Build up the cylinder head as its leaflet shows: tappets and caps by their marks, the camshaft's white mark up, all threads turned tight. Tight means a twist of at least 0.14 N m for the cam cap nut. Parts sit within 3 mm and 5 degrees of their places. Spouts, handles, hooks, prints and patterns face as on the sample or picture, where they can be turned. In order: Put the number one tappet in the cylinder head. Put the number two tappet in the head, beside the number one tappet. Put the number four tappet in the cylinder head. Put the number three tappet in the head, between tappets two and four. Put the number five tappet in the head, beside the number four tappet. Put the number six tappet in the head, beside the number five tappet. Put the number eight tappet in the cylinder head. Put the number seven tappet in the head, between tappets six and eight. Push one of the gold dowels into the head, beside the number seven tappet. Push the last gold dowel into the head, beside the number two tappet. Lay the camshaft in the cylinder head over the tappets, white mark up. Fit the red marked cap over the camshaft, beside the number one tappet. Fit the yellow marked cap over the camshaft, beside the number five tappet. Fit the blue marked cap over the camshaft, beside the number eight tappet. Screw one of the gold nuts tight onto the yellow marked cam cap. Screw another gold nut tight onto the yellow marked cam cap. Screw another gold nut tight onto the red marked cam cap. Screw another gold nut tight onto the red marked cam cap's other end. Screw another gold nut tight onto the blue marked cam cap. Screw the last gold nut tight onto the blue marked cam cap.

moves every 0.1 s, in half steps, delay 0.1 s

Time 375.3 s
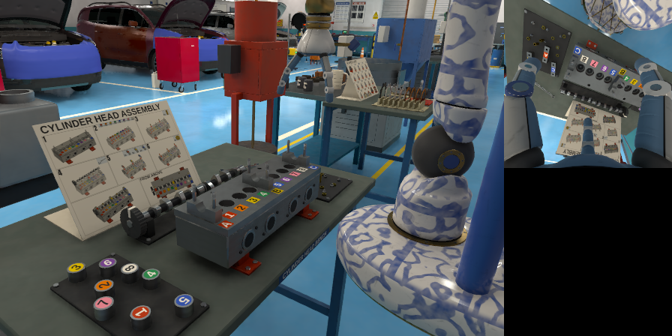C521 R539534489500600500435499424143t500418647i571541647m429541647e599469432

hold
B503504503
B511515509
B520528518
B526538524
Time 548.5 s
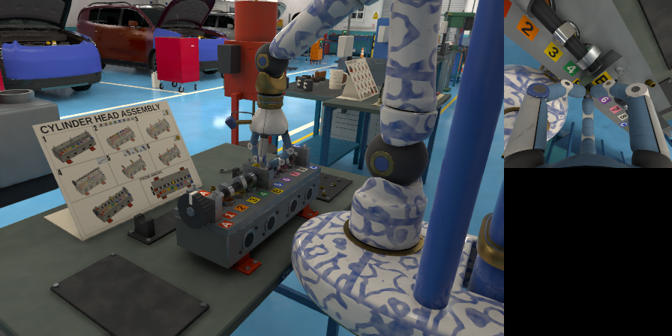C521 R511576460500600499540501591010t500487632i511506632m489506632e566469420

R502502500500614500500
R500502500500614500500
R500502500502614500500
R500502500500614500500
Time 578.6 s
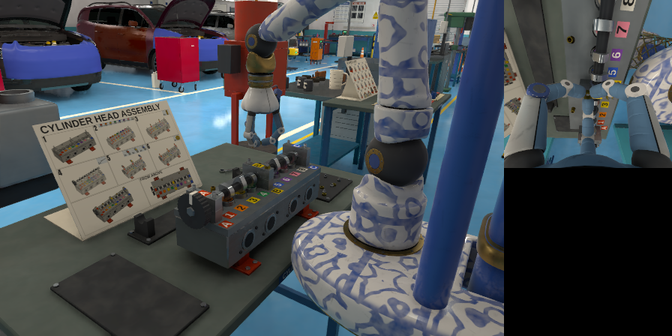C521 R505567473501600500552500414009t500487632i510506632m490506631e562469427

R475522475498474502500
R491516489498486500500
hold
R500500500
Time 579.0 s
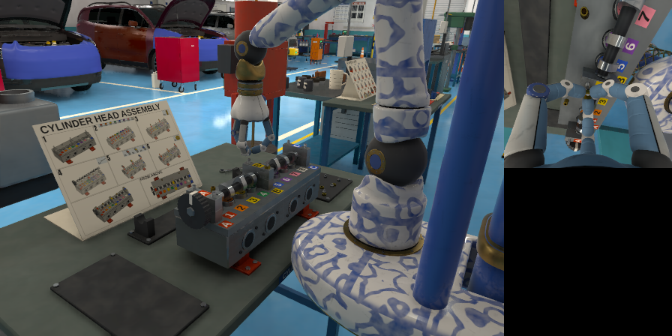C521 R500571468501600500566499424009t500487632i510506632m490506631e560470428

Ri493497496m505496497
R500500500500500502500
R500508500500494502500
R502516500500490500500
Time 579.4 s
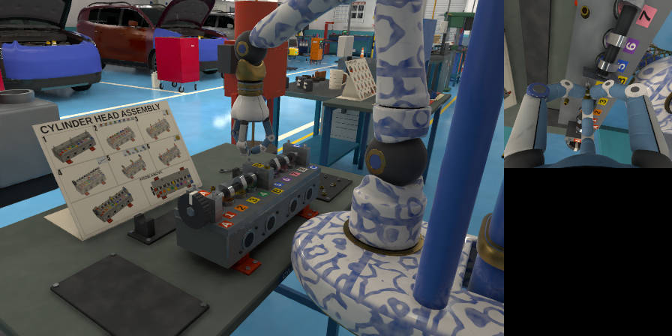C521 R500571468500600500566500425009t500487632i510506632m489506632e560470428

R502518502500488500500
R500514502500486500500
R500510500
R500510500
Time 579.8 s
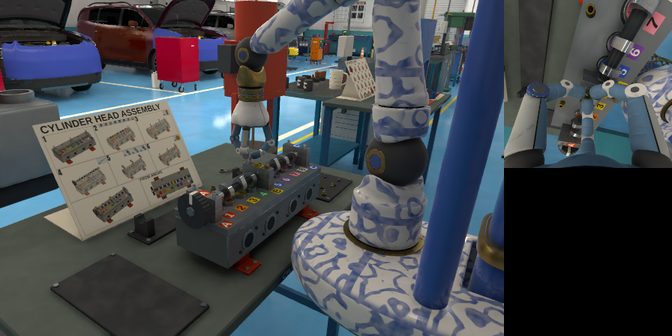C521 R500574468500600500573500431009t500487632i510506632m489506632e560470430

R500510500
R500508500
hold
hold
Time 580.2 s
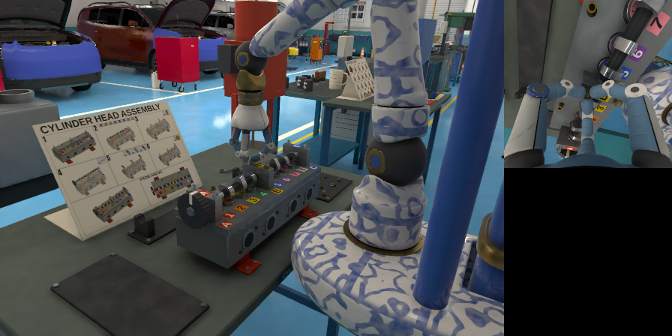C521 R500576468500600500573500431009t500487632i510506632m489506632e559470431

R500500500i495496496m507497495
hold
R500500500500508500500t500505497i493495495m508496495
R500500500500546500500t500507496i491495494m509495494
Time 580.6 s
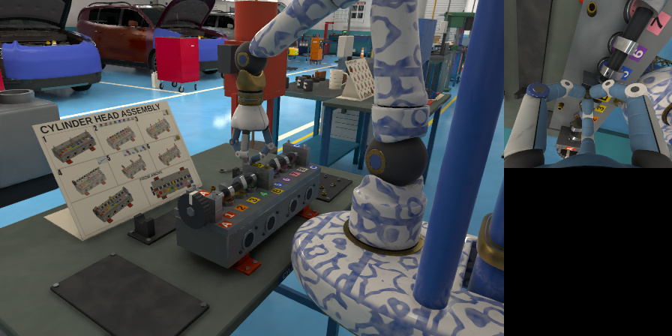C521 R500576468500600500572500431009t500487632i510506632m489506632e559470431

R500500500500588500500
R500500500500608500500
R500500500500612502500i491495493m509494493
R500498500500612502500
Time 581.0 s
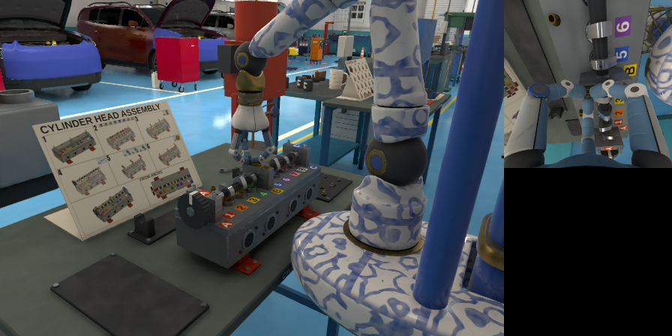C521 R500576468500600499517499402008t500488632i510506632m490506632e559470431

R500498502500614500500
R500500502500614500500
R500500502500614500500
R500498500500614500500
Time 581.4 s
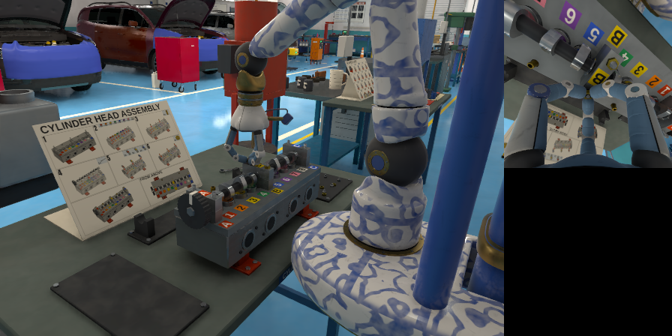C521 R500576468500600499439499421008t500488632i510506632m490506632e558470430

R500498500500614500500
R500498500500614500500
R500500502500612500500
R500500502500612500500
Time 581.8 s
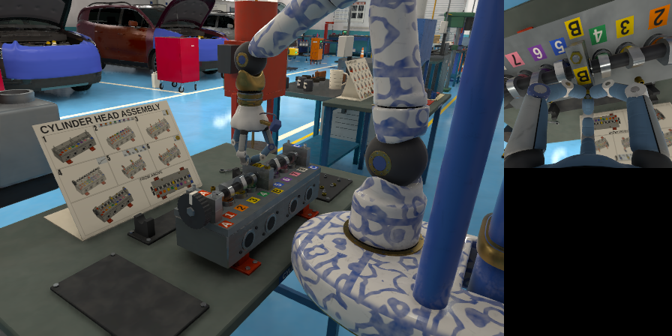C521 R500576468500600499400500492008t500488632i510506632m490506632e558470430

R500498500500614500500
R502498500500614502500
R502500500500612502500
R500500500500614500500
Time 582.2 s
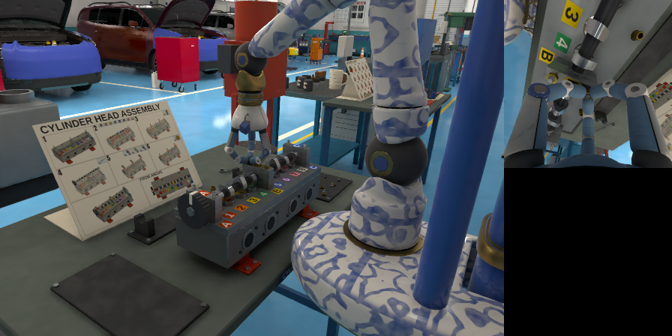C521 R500576468500600499427500569008t500488632i510506632m490506632e558470430

R500498500500614500500
R500498500500614500500
R500500500500612500500
R502500500500612500500
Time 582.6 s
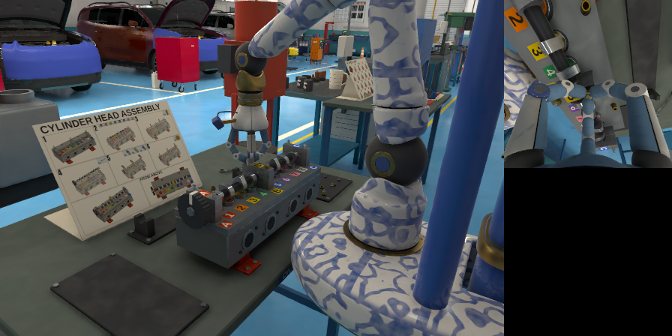C521 R500577468500600499502501600008t500488632i510506632m490506632e557470429

R502498500502614502500
R500500500502614500500
R500500500500614500500
R500498500500614502500
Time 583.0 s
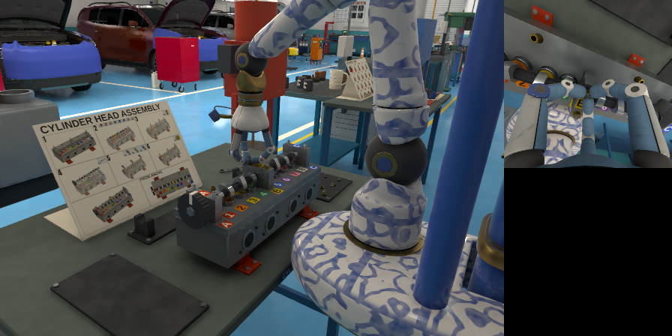C521 R500577468500600499575500566008t500488632i510506632m490506631e557470429

R500498500500614502500
R500500500500612500500
R500500500500606500500t500505496i492497495m507496495
R500500500500576500500t500502499i497499499m502498499
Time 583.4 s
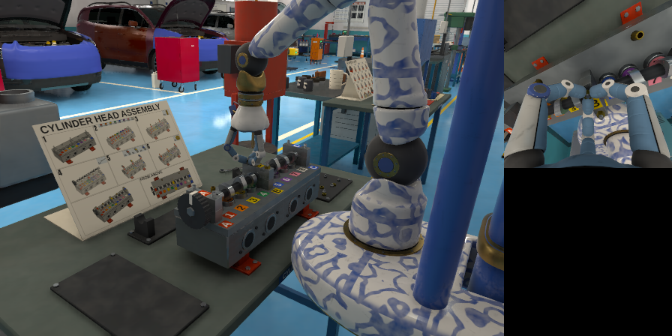C521 R500577468500600499599500489008t500488632i510506632m490506631e557470428

R500500500500534500500t500499500i501500500m499500500
R500500500500470500500t500499500i501500500
R500500500500416500500t500498500i502501500m499501500
R500500500500390500500t500498500m498501500
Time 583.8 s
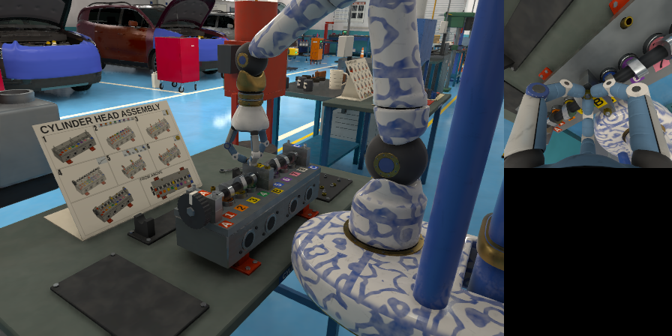C521 R500577468499600499599501483012t500486632i512506632m488506632e557470428

R500500500500386500500t500497499i502501499m498502499
R500500500500386500500i502501499
R500500500500386500500t500499500
R500498502500388500500m499500501
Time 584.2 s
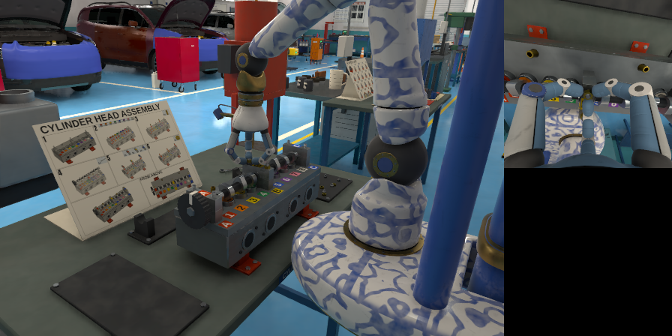C521 R500577468499600499579501562017t500483631i514508632m486508631e557470429

R500498502500386500500t500500501i500500501
R500500500500386500500i500500501m499500501
R500500500500386500500
R500500500500386500500
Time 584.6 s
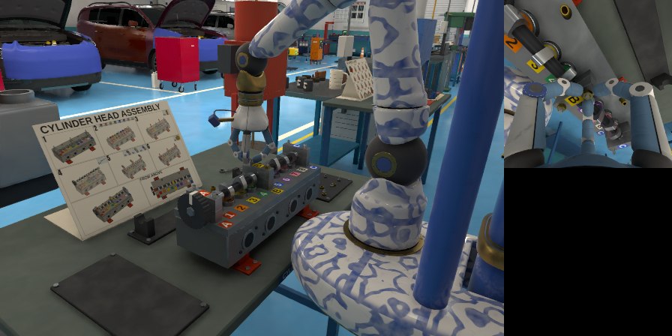C521 R500577468499600499507501600018t500483632i515508632m485508632e557470429

R500500500500386498500
R502500500500386498500
R500500500500386500500
R500500500500388500500
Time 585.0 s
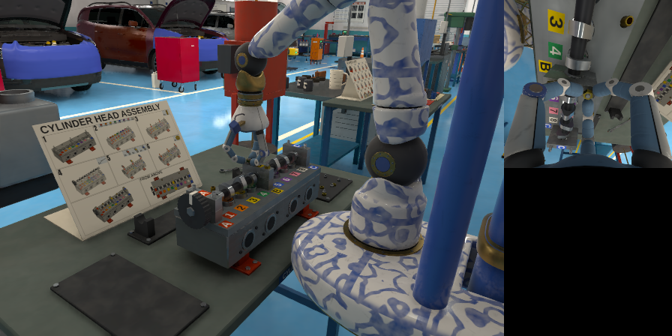C521 R500577468500600499430501572018t500483632i515508632m485508632e557470429

R500500500500388500500
R500500500500386500500
R500498500500386500500e505500508
R500498500500386498500
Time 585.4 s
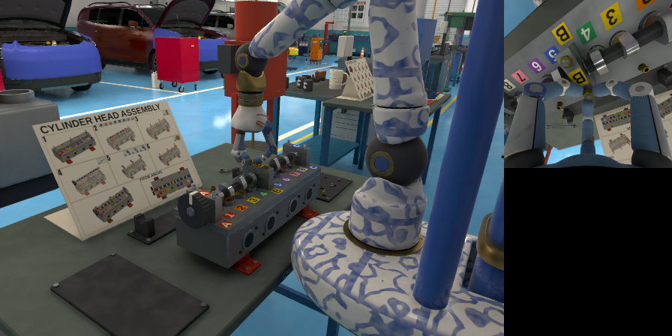C521 R500577468500600499400500497018t500483632i515508632m485508632e557470430

R500500502500388498500
R500500500500386500500
R500500500500386500500
R502500498500386500500
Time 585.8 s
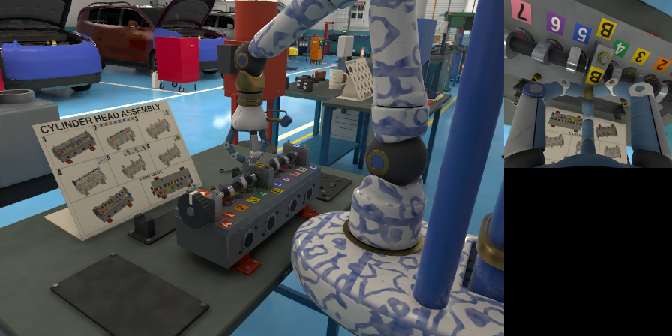C521 R500577468500600499435499424018t500483632i515508632m485508632e558470431

R500500500500388500500
R500500500500388500500
R500500500500386498500
R500500500500386498500
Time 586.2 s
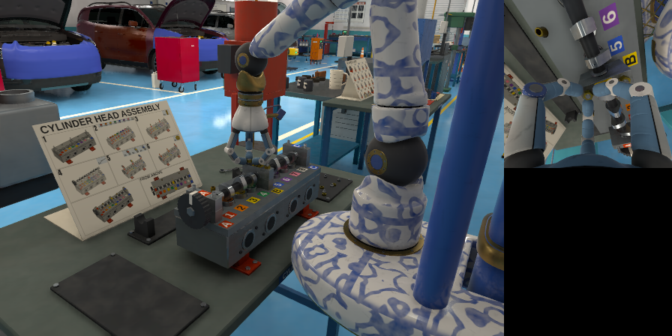C521 R500577468500600499512500401018t500483632i515508632m485508632e558470431

R500500500500392500500t500503500i498499500m502499500
R502500500500424500500t500505500i496498500m504498500
R500498500500460500500i496498500
Rt500499500i496498500m500500501
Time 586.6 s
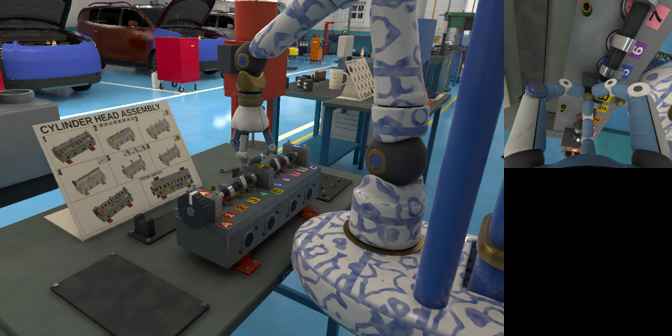C521 R500577468500600500570500429013t500486633i512507633m487507633e559470431

R500500500t500501499i498499499m502499499
R500500500500500500500t500504497i494496495m506496495
R500500500t500507496i493496494m509495494
Rm508496495
R500500500500508500500t500505497
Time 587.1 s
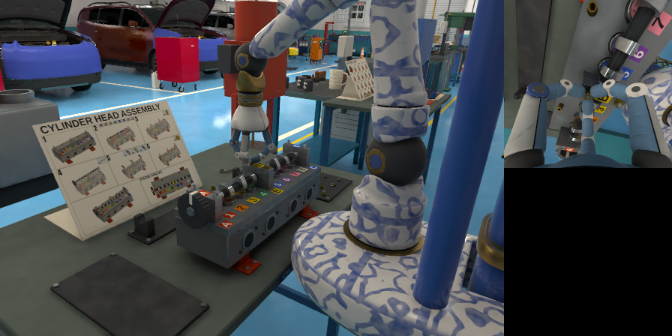C521 R500577468500600500573500431011t500487632i511506632m488507632e559470431

R500498500500546500500
R500498500500588500500
R500498500500610502500i493496495m507495495
R500500500500614502500t500505496i492496494m507494494
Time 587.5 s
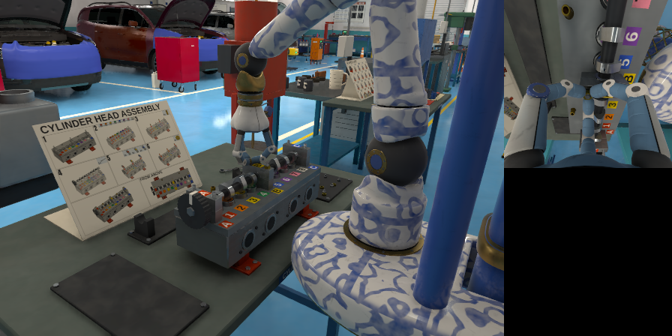C521 R500577468500600499538499407009t500488632i511506632m489507632e558470431

R500498500500614500500t500506497i491496494m508493494
R500498500500614500500t500506496m508493493
R500498500500612500500i490496494
R500498500500612500500
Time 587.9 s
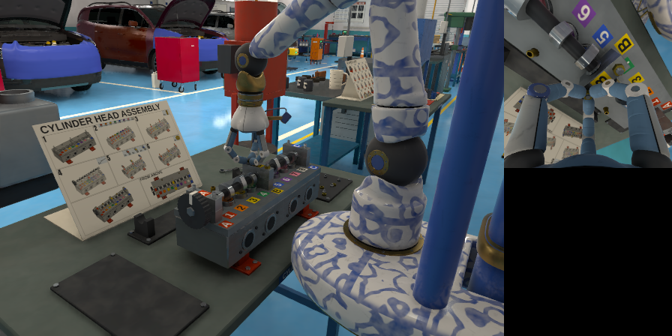C521 R500577468500600500456499410009t500488632i511505631m490507631e558470431

R500498502500614500500i490497494
R500498502500614500500
R500498502500614500500
R500498500500614500500
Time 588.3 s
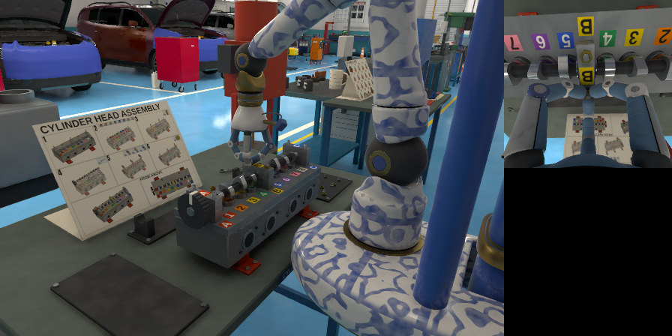C521 R500577468500600499404500472008t500488632i511505632m490507631e558470430

R500498500500614500500
R500498500500614500500
R502498502500614502500
R502498502500612502500i490497493m507493494
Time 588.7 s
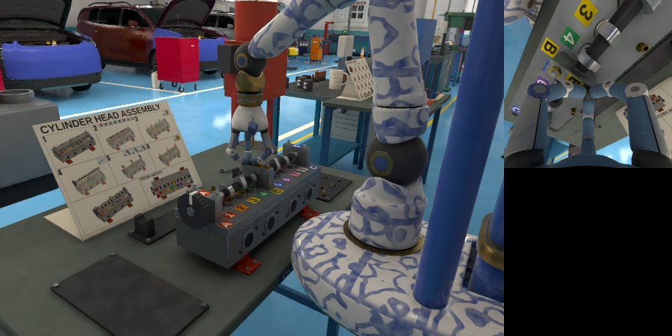C521 R500577468500600499415501552008t500488632i511505632m490506631e557470430

R500498500500614500500
R500498500500614500500
R502498500500612500500
R502498500500612500500
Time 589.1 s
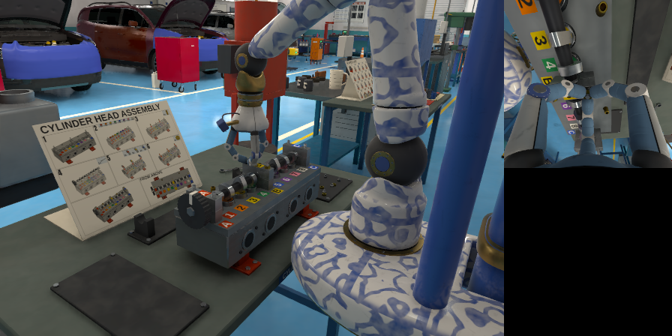C521 R500577468500600499481501598008t500488632i510506631m489506631e557470430

R502498500500614500500
R502498500500614502500
R500498500500614502500
R500498500500614500500
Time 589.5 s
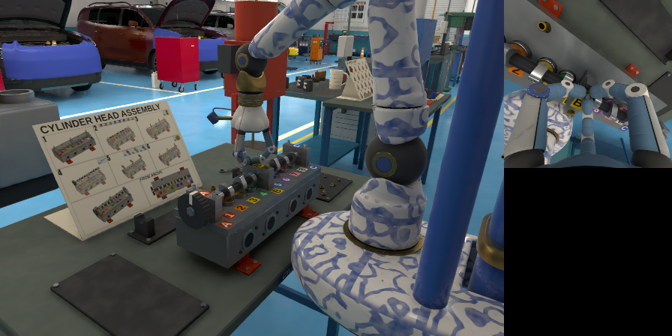C521 R500577468499600499560501580008t500488632i510506631m489505631e557470429

R500498500500614500500
R500498500500614500500
R500496500500612500500
R500498500500606500500t500505497i493496495m506496495
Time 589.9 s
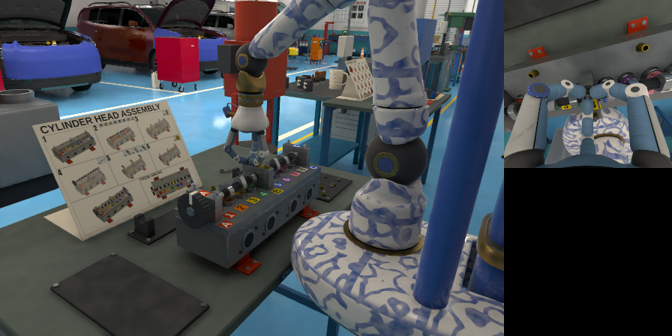C521 R500577468499600499600501509008t500488632i510506631m489505631e557470429

R500498500502576500500t500502499i498499499m502498499
Rt500499500i501500500m499500500
R500498500500470500500t500499500i501501500m499500500
R500498500500416500500t500498499i501501499m499501499
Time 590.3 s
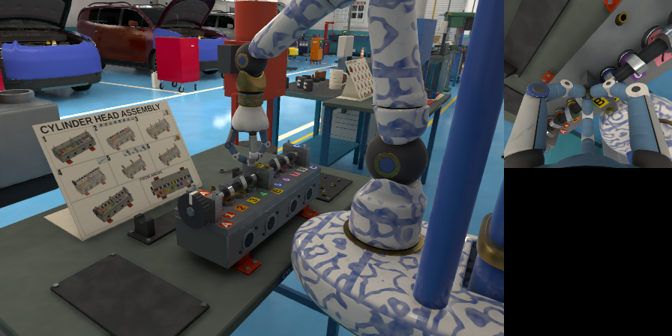C521 R500577468500600500595500469011t500487632i511506632m488506632e557470428

R500498500500392500500t500498499i501501499m498501499
R500500500500388500500t500498499i502501499
R500500500500386500500
R502500500500386498500t500499500i501500500
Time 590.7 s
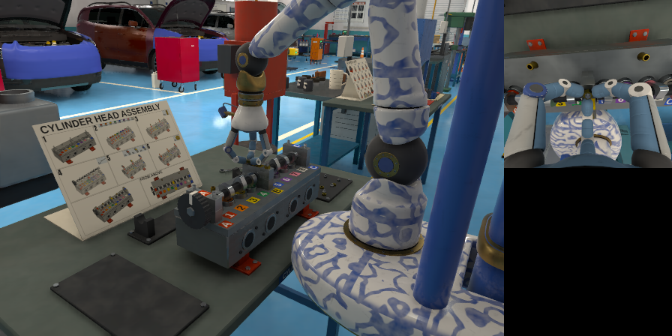C521 R500577468499600500590501544016t500484631i513508631m486507631e557470428

R502500500500388498500t500499501i501500501m500501501
R500500500500386500500
R500500500500386500500m499501501
R500498500500386500500i501501501
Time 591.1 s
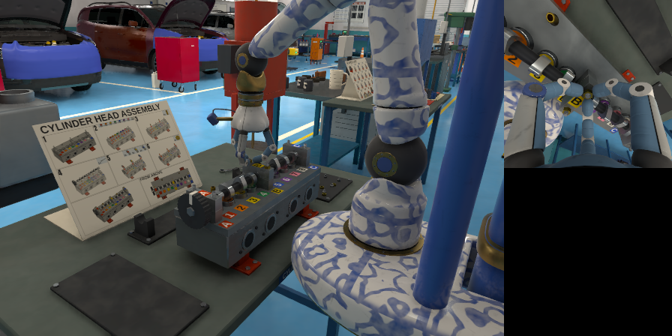C521 R500577468499600499527501596017t500483632i514508632m486508632e557470429

R500500500500386500500
R500500500500386500500
R500500502500388498500
R500498502500386498500
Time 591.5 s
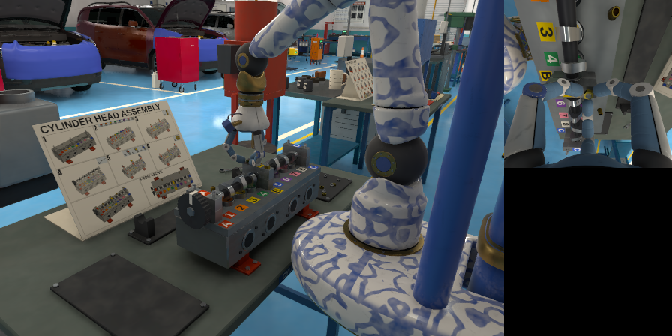C521 R500577468499600500447500585019t500483632i515509633m485508632e557470429

R500500500500386498500
R500500498500386500500
R500500500498388500500e505502509
R500500500500388498500
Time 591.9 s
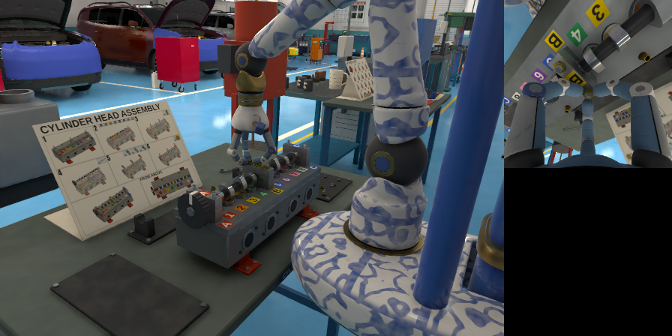C521 R500577468500600499402500518019t500483632i515509633m485508632e557470429

R500500502500386498500
R500500498500386500500
R500500500500386500500
R502500500500386500500
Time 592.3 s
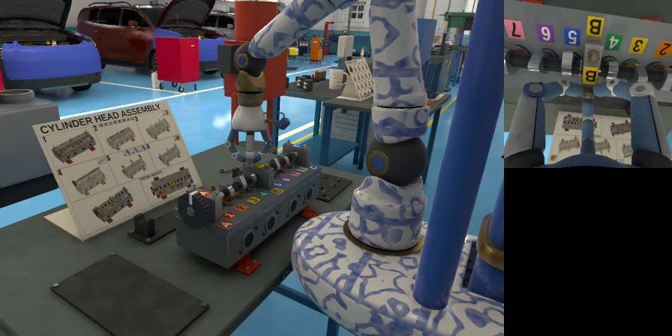C521 R500577468500600500421500439019t500483632i515509633m485508632e558470431

R500500500500388498500
R500498500500388498500
R500498500500386500500
R500500500500386500500
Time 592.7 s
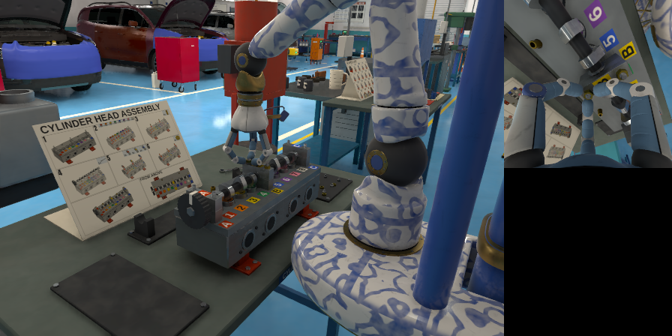C521 R500577468500600500492500400019t500483632i515509633m485508632e558470431

R500500500500388500500
R500500500500394500500t500503500i498498500m502499500
R500500500500424500500t500505500i496497500m504498500
R500500500500458500500i496497500
